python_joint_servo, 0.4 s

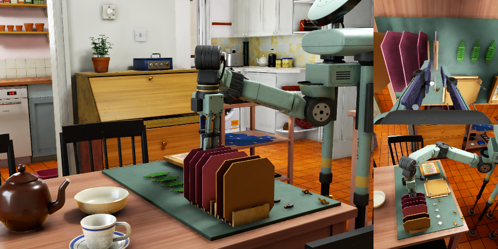R joints -1 107 -80 68 -79 106 -131, 708 358 929, 2 -2 -100, 39 -92 2, 22. Torso joints 544. Base. Camera 946 1600 1199, -14 -98 -16, -99 15 -2
arm.servo_j([-0.025, 1.862, -1.393, 1.189, -1.380, 1.851, -2.279])
arm.gripper.move(0.022)
torso.move(0.544)
base.move(0.000, 0.000, 0.000)

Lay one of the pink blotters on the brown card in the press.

arm.gripper.move(0.000)
